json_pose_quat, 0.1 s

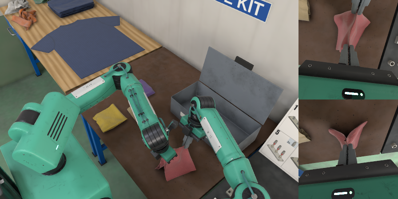R 531 -97 122, -31 0 -95, 0 -100 0, 2. L 434 -92 124, 32 0 -95, -1 -100 0, 3. Base. Camera 49 -481 1012, 43 55 -71, 78 -63 -2
{"right": {"position": [0.531, -0.097, 0.122], "rotation": [0.001, 0.987, -0.002, -0.159], "gripper": 0.002}, "left": {"position": [0.434, -0.092, 0.124], "rotation": [0.000, 0.987, -0.003, 0.161], "gripper": 0.003}, "base": [0.000, 0.000, 0.000]}

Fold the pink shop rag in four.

{"right": {"position": [0.528, -0.081, 0.145], "rotation": [-0.001, 0.987, -0.006, -0.160], "gripper": 0.000}, "left": {"position": [0.429, -0.076, 0.147], "rotation": [0.000, 0.987, -0.006, 0.160], "gripper": 0.000}}
